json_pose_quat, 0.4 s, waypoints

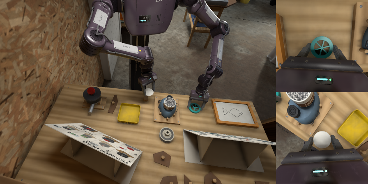R 352 -33 112, 27 11 -96, 38 -93 0, 62. L 477 266 17, 29 -13 -95, -41 -91 0, 77. Base. Camera 950 -258 902, -60 15 -78, 21 98 3
{"right": {"position": [0.352, -0.033, 0.112], "rotation": [0.029, -0.970, -0.191, -0.146], "gripper": 0.062}, "left": {"position": [0.477, 0.266, 0.017], "rotation": [0.033, 0.965, -0.206, 0.158], "gripper": 0.077}, "base": [0.000, 0.000, 0.000]}

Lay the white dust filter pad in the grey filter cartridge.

{"right": {"position": [0.397, 0.004, 0.164], "rotation": [0.047, -0.938, -0.312, -0.140], "gripper": 0.057}, "left": {"position": [0.477, 0.266, 0.016], "rotation": [0.034, 0.965, -0.206, 0.157], "gripper": 0.063}}
